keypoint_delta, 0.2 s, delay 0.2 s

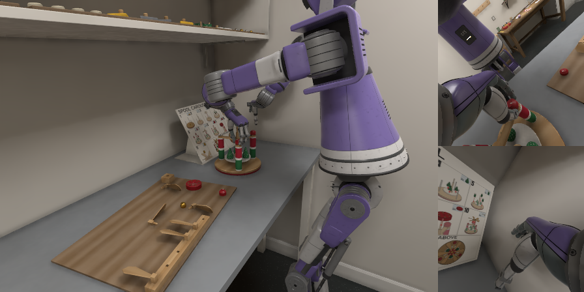R 184 329 1429, -5 91 42, -12 -42 90, 96, tips 15 -12 123, 21 106 124, 4 106 125, -13 107 122. L 68 345 1044, 3 100 1, -73 1 68, 20, tips 16 -29 124, 24 -64 125, 6 -65 125, -10 -43 56. Base. Camera 501, -1 33 94, 100 4 0

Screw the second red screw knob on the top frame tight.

R500500500t500500500i500500500r500500500 L502499501510500490485501508t499487497i498508498m500507497r500500500 B500500500
